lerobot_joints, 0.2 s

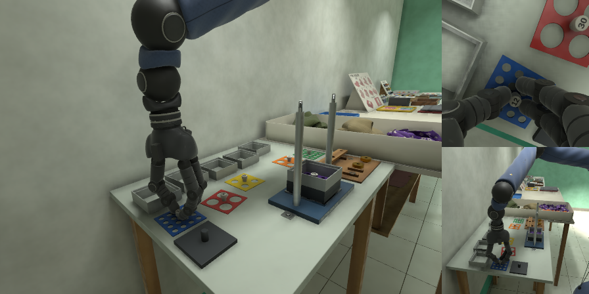R joints 102 13 -125 75 -63 21 -25, 900 -63 28, -4 1 -100, -100 4 4, 6, tips 0 -16 177, 15 10 178, -15 15 178. Torso joints 658. Camera 657 305 286, 34 -90 -29, -94 -33 -6
{"j1.pos": 102.3, "j2.pos": 13.5, "j3.pos": -124.5, "j4.pos": 75.2, "j5.pos": -62.7, "j6.pos": 21.1, "j7.pos": -24.8, "grip.pos": 4, "thumb_x.pos": 0.0, "thumb_y.pos": -16.3, "thumb_z.pos": 176.6, "index_x.pos": 15.2, "index_y.pos": 9.6, "index_z.pos": 177.7, "middle_x.pos": -15.2, "middle_y.pos": 15.4, "middle_z.pos": 178.4, "t1.pos": 658.2}

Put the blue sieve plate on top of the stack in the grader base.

{"j1.pos": 102.3, "j2.pos": 13.5, "j3.pos": -124.6, "j4.pos": 75.2, "j5.pos": -62.7, "j6.pos": 21.1, "j7.pos": -24.8, "grip.pos": 0, "thumb_x.pos": 0.0, "thumb_y.pos": -12.0, "thumb_z.pos": 175.2, "index_x.pos": 15.2, "index_y.pos": 9.3, "index_z.pos": 177.5, "middle_x.pos": -15.2, "middle_y.pos": 11.8, "middle_z.pos": 177.0, "t1.pos": 658.2}
